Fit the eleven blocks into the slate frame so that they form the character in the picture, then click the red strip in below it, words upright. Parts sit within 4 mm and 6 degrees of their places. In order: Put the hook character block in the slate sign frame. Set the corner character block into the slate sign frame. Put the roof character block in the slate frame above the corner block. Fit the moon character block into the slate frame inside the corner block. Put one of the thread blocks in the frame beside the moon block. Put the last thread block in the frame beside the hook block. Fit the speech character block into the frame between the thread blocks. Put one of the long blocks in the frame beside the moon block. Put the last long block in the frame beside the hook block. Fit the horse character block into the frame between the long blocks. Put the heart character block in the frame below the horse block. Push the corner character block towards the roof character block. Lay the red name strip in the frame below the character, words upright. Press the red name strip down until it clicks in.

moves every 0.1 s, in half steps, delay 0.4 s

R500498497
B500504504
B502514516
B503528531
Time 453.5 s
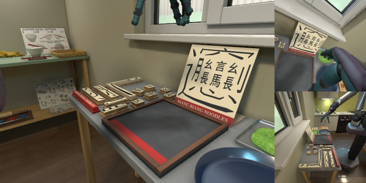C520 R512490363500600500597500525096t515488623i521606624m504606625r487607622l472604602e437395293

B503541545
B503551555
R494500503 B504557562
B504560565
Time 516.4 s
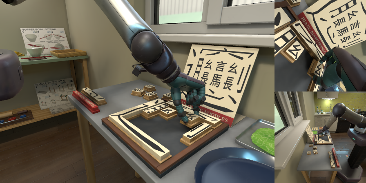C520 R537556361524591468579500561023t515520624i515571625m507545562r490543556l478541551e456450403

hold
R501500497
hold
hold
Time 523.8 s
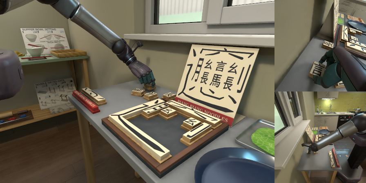C520 R512557450531591526564500423022t514520624i515571625m507544564r490541558l479540552e416457420

R534478348500422500500r499501499l500501499
R533490346502420499500e611442439
R534494348502418499500e632462433
R532498349503418501500e647480427
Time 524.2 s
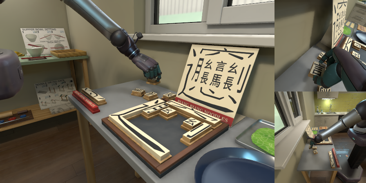C520 R517547433521592534585500447023t515520624i515571625m507545563r490542557l478541551e418441414

R534498348501416502500e656496418
R533500346501416502500e657514411
R534502348501418502500e653532406
R534506348501420502500e646550405
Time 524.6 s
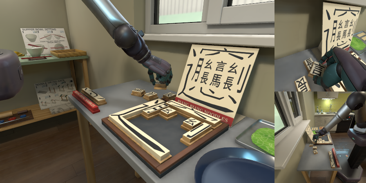C520 R523546409505592540599499489023t515520624i515571625m507545563r489542556l478542550e438433403

R533516360502426504500
R528528377502436504500
R519532412501454502500
R510530445503472501500
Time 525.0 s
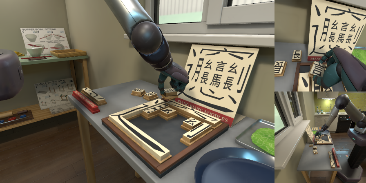C520 R528547386487592537594499534023t515520624i515571625m507545563r489542556l478542550e461436390

R505520472502486499500
Rt502513498r500501500
hold
R499502498
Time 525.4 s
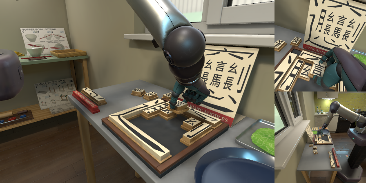C520 R531551370476591532580500560023t515520624i515571625m507545563r489542556l478542550e476446378

hold
hold
hold
hold
